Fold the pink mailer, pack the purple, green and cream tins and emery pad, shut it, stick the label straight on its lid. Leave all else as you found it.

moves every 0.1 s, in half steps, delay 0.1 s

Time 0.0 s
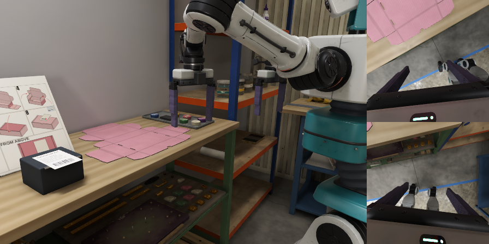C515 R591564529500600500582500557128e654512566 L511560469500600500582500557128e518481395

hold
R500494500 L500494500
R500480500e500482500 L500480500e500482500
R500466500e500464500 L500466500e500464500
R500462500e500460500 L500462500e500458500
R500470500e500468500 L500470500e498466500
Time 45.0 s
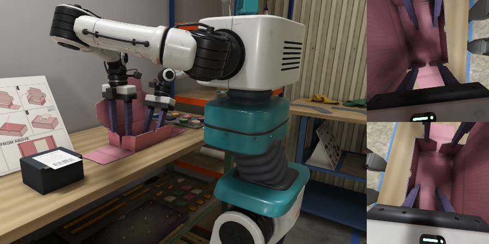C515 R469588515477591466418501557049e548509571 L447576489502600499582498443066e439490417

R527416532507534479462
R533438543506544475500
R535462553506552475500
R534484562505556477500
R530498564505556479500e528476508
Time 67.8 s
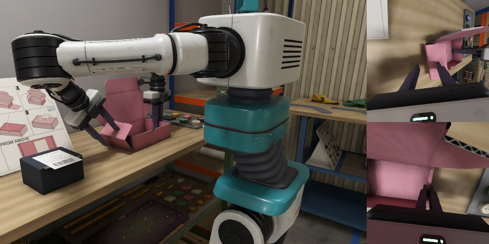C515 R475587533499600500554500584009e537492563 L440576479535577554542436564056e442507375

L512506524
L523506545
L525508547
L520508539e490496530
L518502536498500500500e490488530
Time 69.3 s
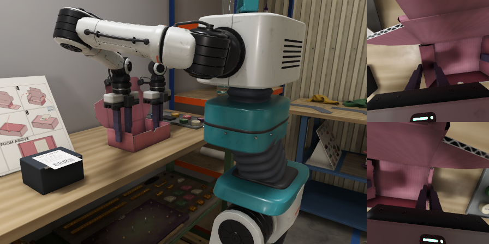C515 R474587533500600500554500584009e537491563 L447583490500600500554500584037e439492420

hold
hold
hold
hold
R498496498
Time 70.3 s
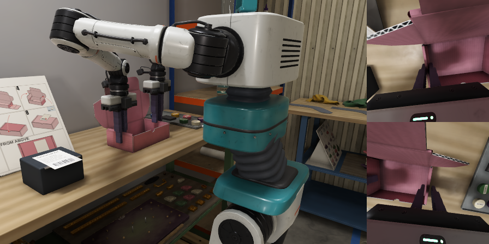C515 R474575531496600499552503586022e541486564 L446584489500600500554500584010e439492418

R468480414496462541500e513486504
R465492404498458541500
R459500403500458540500
R456506402504460540500
R458508399504460540500
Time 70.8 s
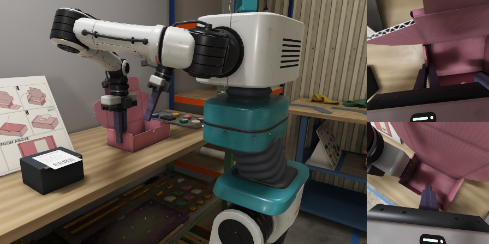C515 R465569508463592490514516598000e542484564 L446584489500600500554500584008e439492418

R456508400504458540500e460532476
R459508405506462538500e462540480
R474506439504476526500e475532486
R491502479
hold
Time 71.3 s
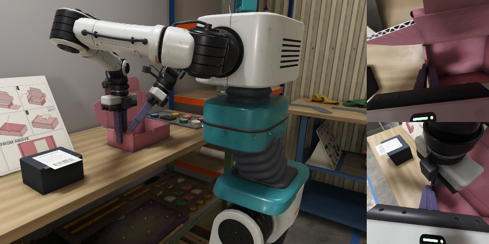C515 R455571483440577477476510597000e532492558 L446584489500600500554500584008e439492419

R500500502498500500500
L500502500
R498502502
R498504502 L500502500500500500507
R498516502
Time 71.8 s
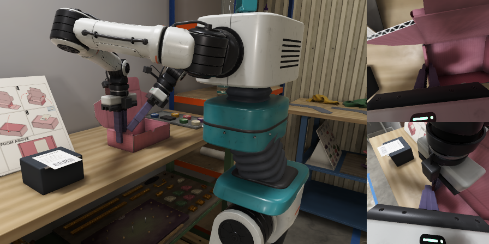C515 R455571483439576476475510596000e532492559 L446584489500600500554500584008e439492419

R499528504500498500500
R499532504
R501538506
R501550506 L498512500
R501560508 L496522501
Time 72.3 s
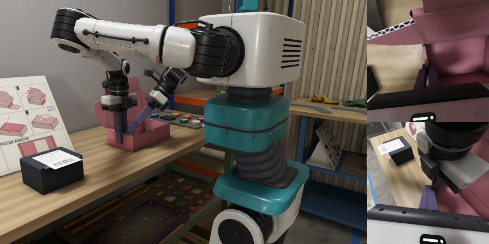C515 R454573483438574475473511596000e533496560 L446584489499600500554500584008e439492419

R501560506 L496520501500500498507
hold
hold
R499524504e486482486 L496510503498500498490
R501494508506502487500 L498504502498500498525
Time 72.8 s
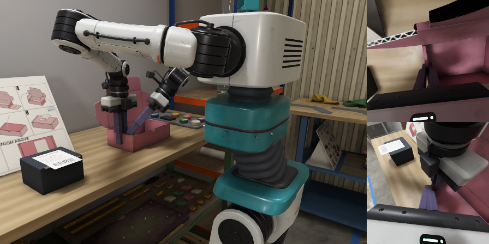C515 R455574483436572474473511596000e534499561 L446585489500600500554500584009e439493418

R515478532503506483500 L496502503
R532472562501512482500
R543476578499516478500
R545484584498516476500e555452526
R548488588498516474500e556458524
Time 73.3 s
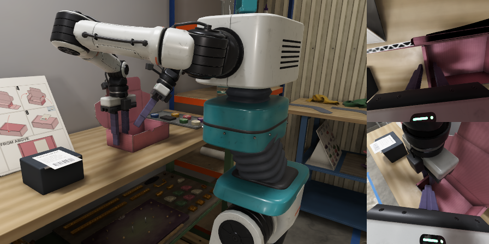C515 R459570493444580478481513597000e540486564 L446586489500600500554500584034e439493419

R548490590496520474540e559474525
R544498598497538478540e554486524
R539506607500554484540e547492519
R538510612502560486540e543490514
R538510612501562484532e536492511
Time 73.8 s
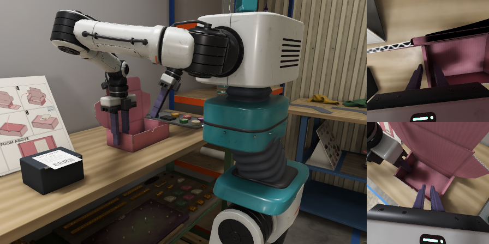C515 R473568522459591491517517597027e556480571 L446586489500600500554500584034e439493419

R538510612501562484500e532496509
R538510612502562486500e528498508
R536510612502562486500e519498505
R536510612500562486500e515500504
R539510609500562486500e515512508
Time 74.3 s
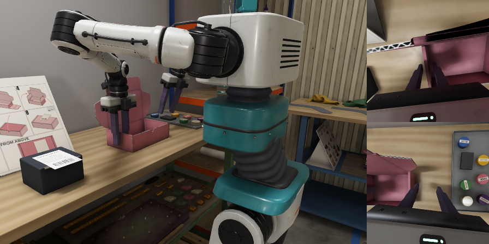C515 R483570553474596512570511570059e565479573 L446586489500600500554500584034e439493419

R547510604500562486500e516526512
R559512592500562488500
R571514578501562492500
R587514563501562496500e553526514
R601516551499562496500
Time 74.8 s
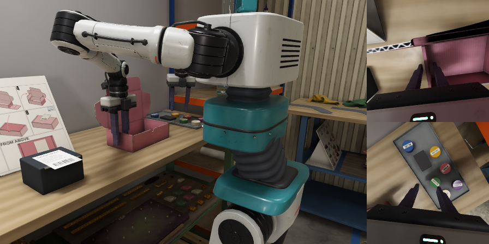C515 R496573578493598520597502523059e572483576 L446586489500600500554500584034e439493419

R610518542500562498500
R605516534500558500500e584534505
R566508520500536500500
R523504507
R500500500
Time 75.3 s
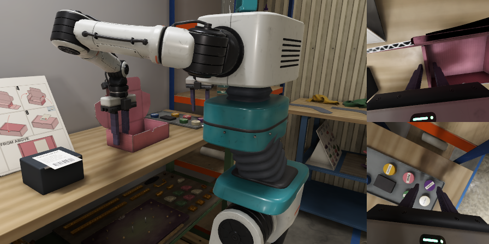C515 R524577590506598519594501466059e592491578 L446586489500600500554500584034e439493419

hold
hold
hold
hold
hold
R502498500 L502498498
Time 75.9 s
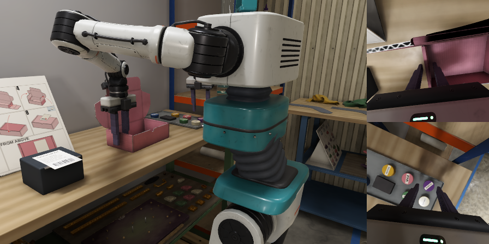C515 R524577590507598519594500466059e592491578 L446586489500600499554500584034e439493419

hold
R502498500
hold
hold
R502530502
R505558505
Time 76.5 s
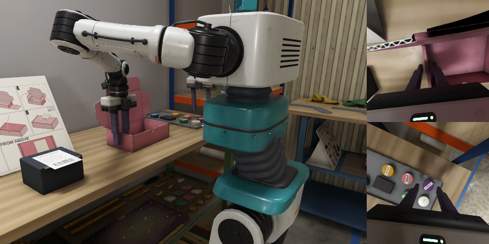C515 R524577590507598519594500466059e592491578 L446585489500600500554500584034e439493419

R505560505
R502546502
R502524498 L502500500
hold
R500500500
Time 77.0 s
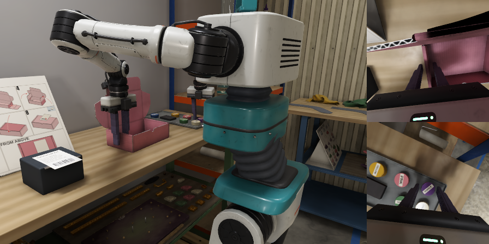C515 R525589591507598519594500466059e590495579 L446585489500600499554500584034e439493419

R500500502500500500480
hold
R500500500
hold
hold
hold
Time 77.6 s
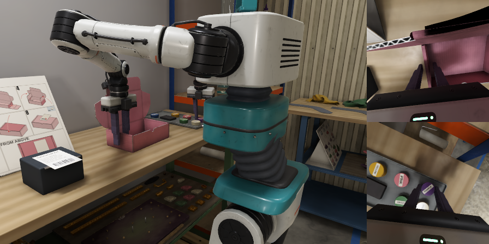C515 R525589591507598519594500466044e590495579 L446585489500600500554500584034e439493419

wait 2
R500458500 L500462500
R498418498 L498426498500502500500
R489414483500496500500e505468495 L495418493502508500500
R477432467500492498500 L492428485506516499500
R452460439498484498500 L481442471512530498500
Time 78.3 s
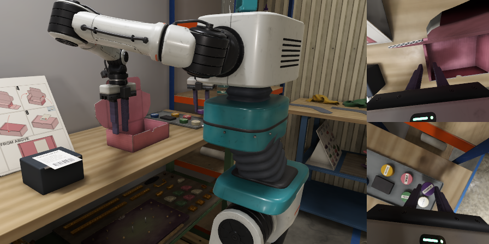C515 R524576590506598519595501467044e593491578 L446573488500600500557500582034e439487415

R432484413496476501500 L473452458516544496500e497492415
R422496399496472501500 L470458452517552495500e500502411
R421498397494472501500 L470460450517554495500e505510412
R422498399494470501500 L468462450519556495500e509512418
R422496399494470501500 L473464454517552495500e511514429
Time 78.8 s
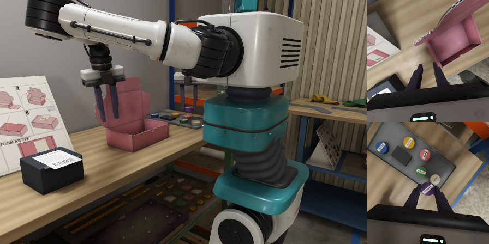C515 R506570566503598517599499489044e574486577 L439559477506599514584487552034e439486393

R422496401494472501500 L484478472510532498500
R422498401494470501500e407494464 L495494491
R419500405496464503500e410494457
R413498410499460504500e411500451 L500500500500500500500
R408498413501454504500e414506444
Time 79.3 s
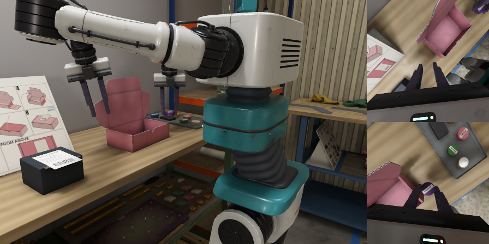C515 R484570539498599513598499519044e548484568 L435554471512597520594482528034e441488383

R402500418503446504500e420508440
R399500425505440505500
R398500427505436505500
R396500427505436507500
R403500434505440507500e447516429
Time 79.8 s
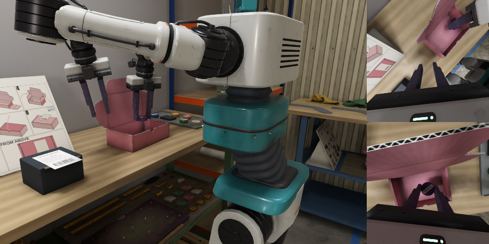C515 R458570516489599512575500566044e525488550 L435554471512597520594482528034e441488383

R439500461505462505500e469510454
Re492502487
R499498504
hold
hold
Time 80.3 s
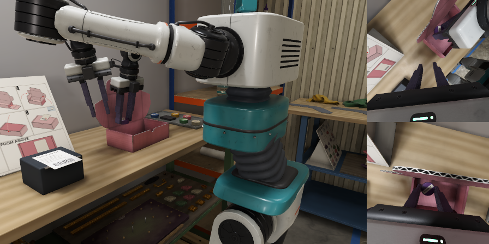C515 R444570507482598511553500585044e518490540 L435554471513597520594482528034e441488383

hold
R496534503
R495568505500502500500
R496578503
R498568502
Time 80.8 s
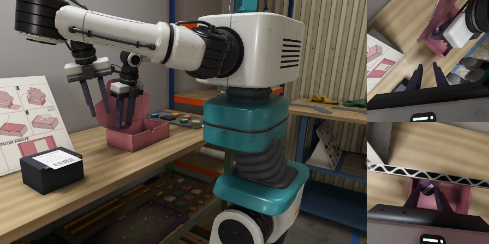C515 R444577507483598511554500584044e517494539 L435554471513597520594482528034e441488383

R500552500 L500500500
R500534500500500500510e495514493
R500518500500500500508
hold
hold
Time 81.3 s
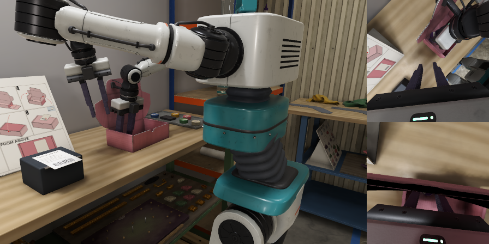C515 R443590507483598511554500584044e515501538 L435554471513597520594482528034e441488383

hold
hold
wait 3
R500458500
R500418500
R505408503
